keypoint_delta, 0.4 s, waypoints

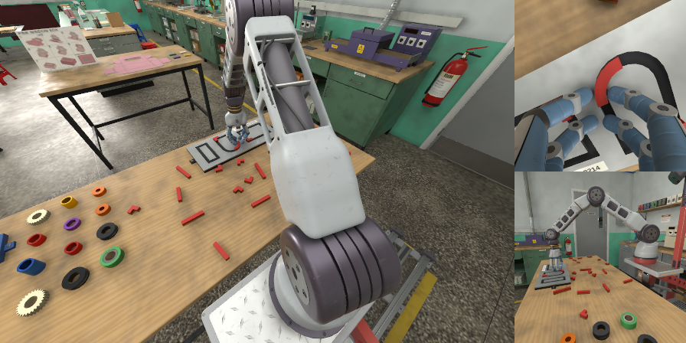R -93 539 706, 0 100 -2, -97 0 -23, 17, tips 18 -16 147, 18 17 147, -18 10 146, -18 -10 146. Base. Head -36 47. Camera 574, 0 74 68, 100 0 0

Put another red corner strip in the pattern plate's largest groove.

R502478498519499504480499496t500490500i500510500m500514501r500485501 B500500500 E501500
